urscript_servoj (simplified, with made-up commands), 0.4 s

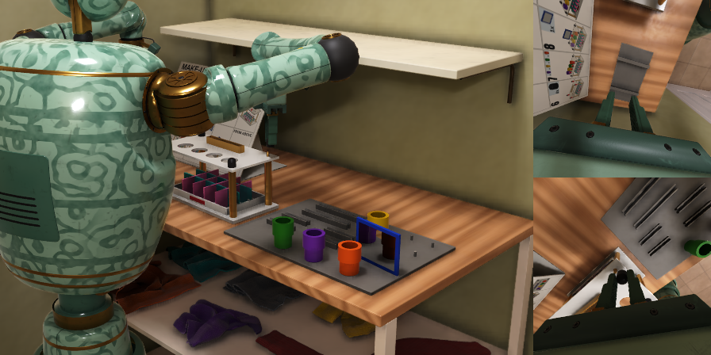R joints 115 45 -106 107 132 -100 139, 470 -207 188, -1 0 -100, -75 -67 1, 19. L joints 102 38 -82 69 134 -126 -33, 589 288 227, -1 0 -100, -95 32 1, 27. Torso joints 314. Base. Camera -1055 -1008 685, 83 44 -33, 47 -88 -1
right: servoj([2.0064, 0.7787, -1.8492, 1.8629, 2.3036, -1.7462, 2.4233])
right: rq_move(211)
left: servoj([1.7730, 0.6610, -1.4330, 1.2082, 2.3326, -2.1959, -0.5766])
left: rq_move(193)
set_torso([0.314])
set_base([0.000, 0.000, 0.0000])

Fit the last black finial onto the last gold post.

right: servoj([1.9955, 0.7374, -1.8415, 1.8280, 2.2866, -1.7241, 2.4266])
right: rq_move(255)
left: servoj([1.7723, 0.6609, -1.4325, 1.2065, 2.3328, -2.1957, -0.5781])
set_base([0.000, 0.000, -0.0004])
